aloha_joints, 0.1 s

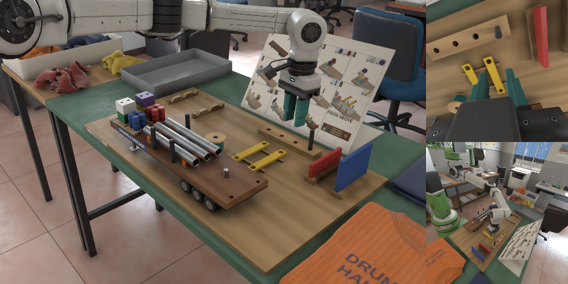R joints -2 80 91 55 -84 -86 -28, 853 -303 134, -5 2 -100, -43 -90 0, 30. Torso joints 445. Base. Camera -16 -606 606, 73 46 -51, 52 -85 -2
[-0.028, 1.392, 1.590, 0.963, -1.464, -1.503, -0.497, 0.32, 0.445, 0.000, 0.000, 0.000]

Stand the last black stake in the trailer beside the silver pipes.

[0.091, 1.379, 1.558, 0.733, -1.444, -1.455, -0.473, 0.32, 0.445, 0.000, 0.000, 0.000]
